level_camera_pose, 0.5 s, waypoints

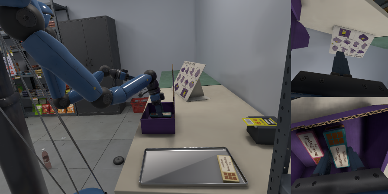R 55 374 912, 20 98 -4, 17 1 98, 45. L -80 208 1160, 89 38 25, -26 0 96, 0. Base. Camera 1222, -3 28 96, 100 9 0
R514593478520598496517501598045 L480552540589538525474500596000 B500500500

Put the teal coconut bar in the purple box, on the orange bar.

R514597478520598496516501599058
